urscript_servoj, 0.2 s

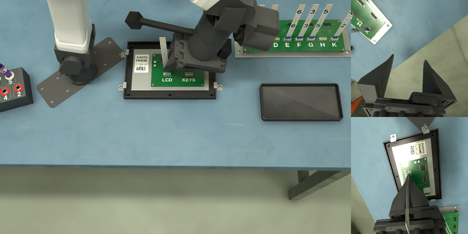R joints 47 11 114 71 91 -3, 195 -162 849, -19 -22 -96, -77 64 1, 0. L joints 1 29 73 83 90 0, 397 295 904, -8 1 -100, 2 100 1, 75. Camera 502 -353 1509, -30 19 -93, 63 78 -4
servoj([0.8165, 0.1954, 1.9950, 1.2422, 1.5804, -0.0543]) # right
rq_move(254) # right
servoj([0.0188, 0.5081, 1.2696, 1.4429, 1.5774, -0.0003]) # left
rq_move(0) # left

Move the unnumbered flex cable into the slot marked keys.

servoj([0.8166, 0.1906, 1.9664, 1.2776, 1.5804, -0.0532]) # right
rq_move(255) # right
